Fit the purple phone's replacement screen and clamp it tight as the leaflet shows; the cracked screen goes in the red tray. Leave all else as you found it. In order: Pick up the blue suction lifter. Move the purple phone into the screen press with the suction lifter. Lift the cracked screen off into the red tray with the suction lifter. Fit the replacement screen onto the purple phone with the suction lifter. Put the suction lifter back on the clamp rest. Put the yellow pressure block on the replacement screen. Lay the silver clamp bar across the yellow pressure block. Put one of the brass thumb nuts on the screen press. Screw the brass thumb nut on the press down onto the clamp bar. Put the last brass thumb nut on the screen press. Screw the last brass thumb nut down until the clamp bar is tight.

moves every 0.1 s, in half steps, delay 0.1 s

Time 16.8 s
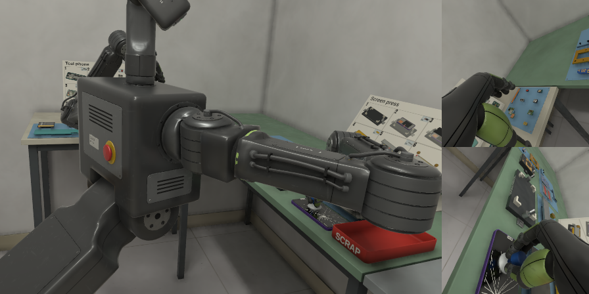C516 R569591462516598513481490598004t516536624i524555625m506556625r490543556l478542551e562541358 L442541583515594531460534415096t515512623i521394624m504394625r487393622l472396602e383567550

R502474500
R502484500
R500492500
hold
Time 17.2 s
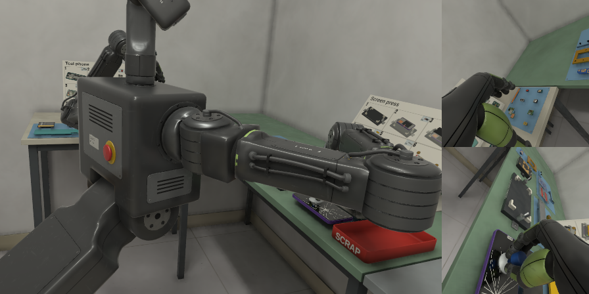C516 R570587461516598513481490598004t516536624i524555625m506556625r490543556l478542551e561540358 L442541583515594531460534415096t515512623i521394624m504394625r487393622l472396602e383567550

hold
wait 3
R502500502
hold
hold
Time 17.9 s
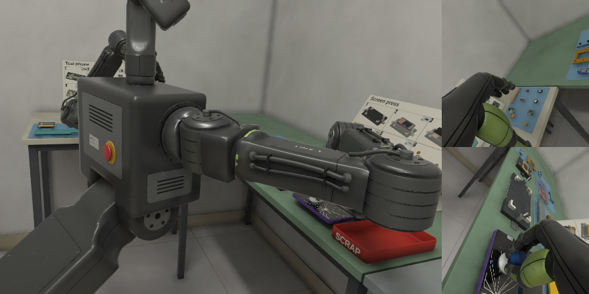C516 R570587462516598513481490598004t516536624i524555625m506556625r490543556l478542551e562540358 L442541583515594531460534415096t515512623i521394624m504394625r487393622l472396602e383567550

hold
R500486500
R498472502
R496452510
R495440524502500500500
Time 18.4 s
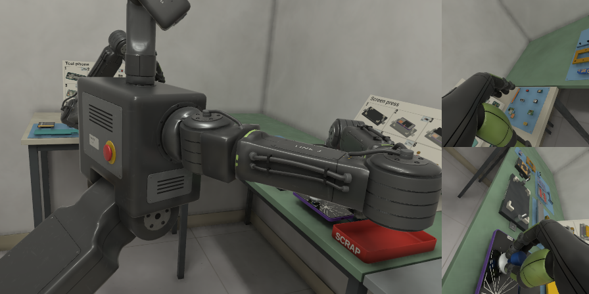C516 R569583462516598513481490598004t516536624i524555625m506556625r490543556l478542551e562539359 L442541583515594531460534415096t515512623i521394624m504394625r487393622l472396602e383567550

R489448557506500498500e528476547
R480466587508498498500e539468570
R475480603508498498500
R475490605506500498500
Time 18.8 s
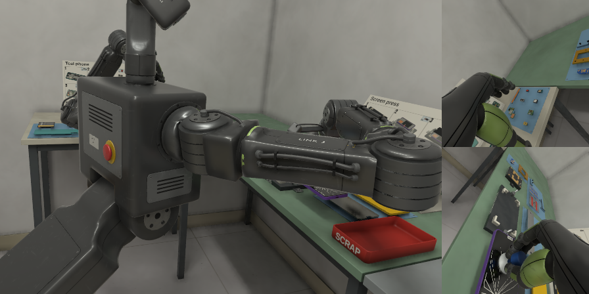C516 R566574476517597518480486597004t516536624i524555625m506556625r490543556l478542551e570534373 L442541583515594531460534415096t515512623i521394624m504394625r487393622l472396602e383567550

R475494607
R475498607500500500500
R475502607496500502500e518480617
R477506603492500502500e506478624
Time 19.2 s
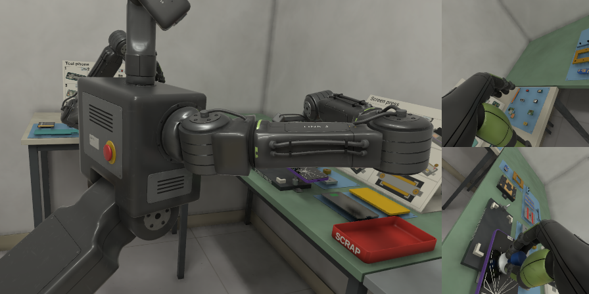C516 R561573499517597518480485597004t516536624i524555625m506556625r490543556l478542551e575530397 L442541583515594531460534415096t515512623i521394624m504394625r487393622l472396602e383567550

R478508593492502500500
R482508577492502500500
R488510549
R495512522498500500500
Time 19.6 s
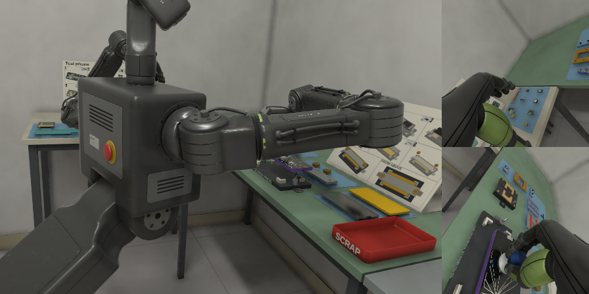C516 R557576518516598512481491598004t516536624i524555625m506556625r490543556l478542551e575528417 L442541583515594530460534415096t515512623i521394624m504394625r487393622l472396602e383567550

R500508504
hold
hold
hold
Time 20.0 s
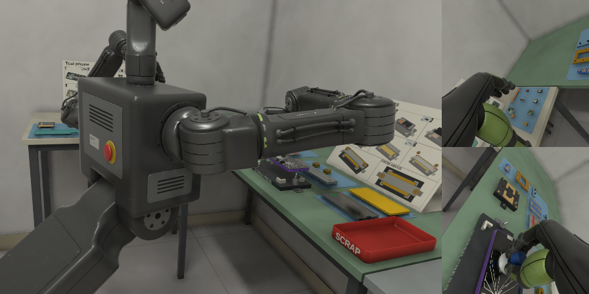C516 R556577520516598511481492598004t516536624i524555625m506556625r490543556l478542551e574529418 L442541583515594530460534415096t515512623i521394624m504394625r487393622l472396602e383567550

hold
hold
R500496496
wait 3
R496496506502502500500
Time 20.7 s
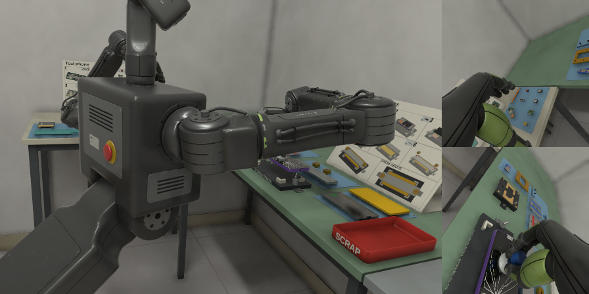C516 R556577519516598511481492598004t516536624i524555625m506556625r490543556l478542551e574529418 L442541583515594530460534415096t515512623i521394624m504394625r487393622l472396602e383567550

R491498518
R483506527506500496500
R481514527510500492500
R487524515510502490500
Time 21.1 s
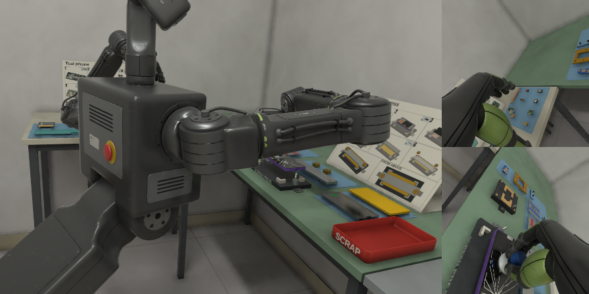C516 R554579525519597515481488598004t516536624i524555625m506556625r490543556l478542551e574529422 L442541583515594530460534415096t515512623i521394624m504394625r487393622l472396602e383567550

R492528502510502490500e500512506
R496520498e502508498
R500510496e502508498
R502506494e500502500
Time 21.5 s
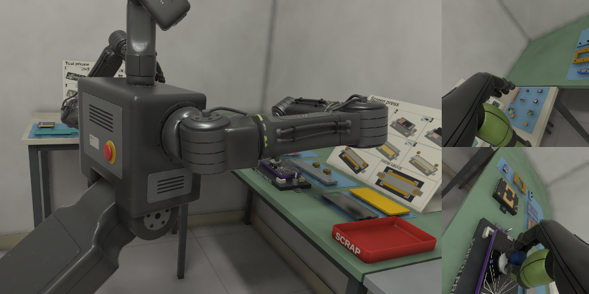C516 R553584526524595519482485597004t516536624i524555625m506556625r490543556l478542551e574532423 L442541583515594530460534415096t515512623i521394624m504394625r487393622l472396602e383567550

R502504494498500498500
R498502494496500498500
R494502496494498498500
R496504498494500504500
